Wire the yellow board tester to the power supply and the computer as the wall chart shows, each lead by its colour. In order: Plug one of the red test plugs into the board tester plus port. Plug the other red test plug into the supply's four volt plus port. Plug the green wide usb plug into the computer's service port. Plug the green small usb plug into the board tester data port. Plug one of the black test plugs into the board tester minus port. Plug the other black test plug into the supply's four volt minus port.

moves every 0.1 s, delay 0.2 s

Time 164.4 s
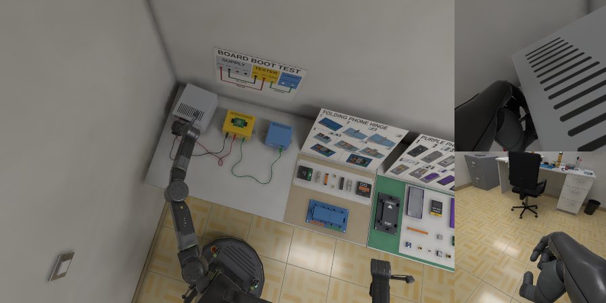C575 R684830171549587491483500401010t517529606i518565608m507544574r490541566l478539560e637775132 L439847377509597522592500461000t516464606i519445608m507455562r490457556l477458551e446789279

L507498505500490499500i505520485
L506498504501496500500
L505499504501502500500
L503498503500505500500
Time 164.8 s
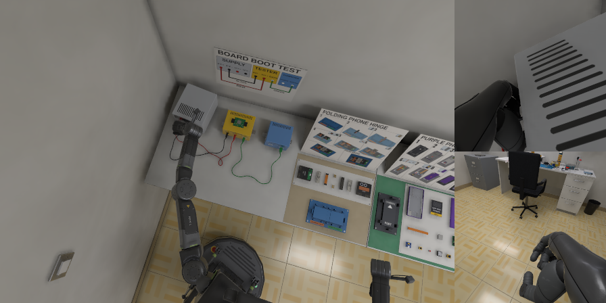C575 R684830171549587491483500401010t517529606i518565608m507544574r490541566l478539560e637775132 L439847378506597523597500474000t514463606i519445608m507455562r490457556l477458551e456792281

L503498503500506499500
hold
hold
L503498503500502500500
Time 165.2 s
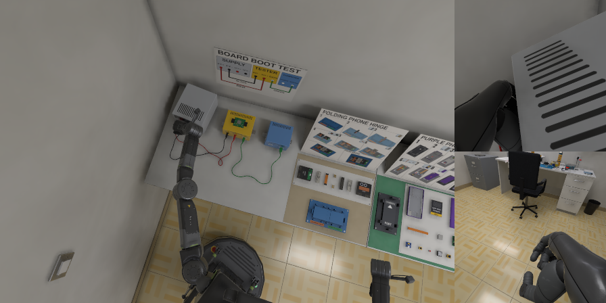C575 R684830171549587491483500401010t517529606i518565608m507544574r490541566l478539560e637775132 L439848378507597523595500469000t514463606i519445608m507455562r490457556l477458551e453791281

L502498502500503500500
L501498501501505500500
L501498500501505500500
L500497499500505499500
